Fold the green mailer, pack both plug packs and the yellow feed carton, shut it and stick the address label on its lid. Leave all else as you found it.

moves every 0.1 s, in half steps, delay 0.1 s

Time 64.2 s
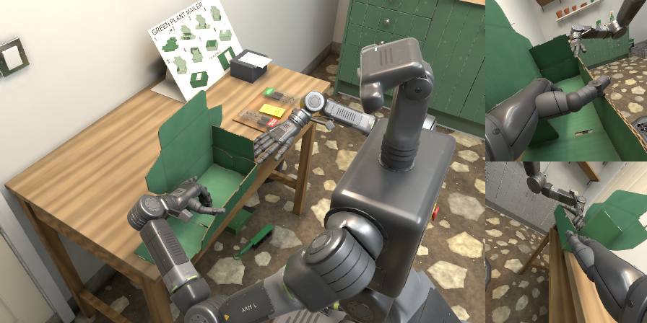C543 R522728491472593475429463440029t555604574i526642600m504655600r482645597l460622585e622713502 L470727441544587521467537413013t608469572i521443626m504439625r488434621l461380589e479716351

R531518537
R534520535m502500500
R540524532500496500500m502499501
R549522524
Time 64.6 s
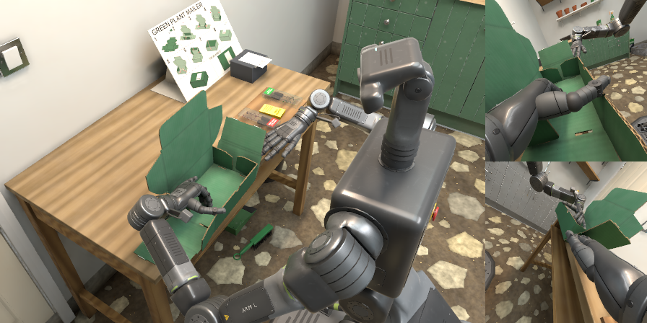C543 R529731498472593475429462440030t555604574i526642600m505655600r482645597l460622585e627711501 L470727441544587521467537413013t608469572i521443626m504439625r488434621l461380589e479716351

R559514512500494500500m499499502
R571502498498492500500
R583492488496490503500m499499501
R571488486
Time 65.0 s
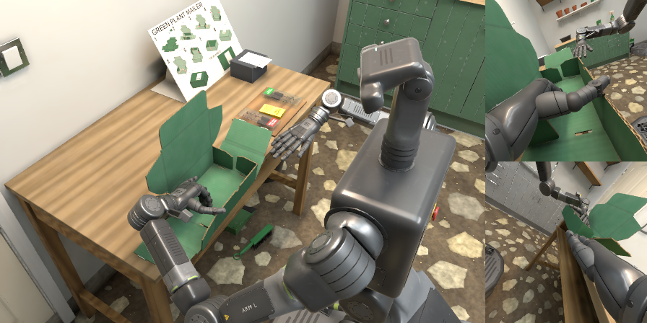C543 R542733500471592473433461437029t555604574i526642599m505654601r482645597l460622585e635709497 L470727441544587521467537413013t608469572i521443626m504439625r488434621l461380589e479716351

R537492490498496500500
hold
Rm500499500
hold
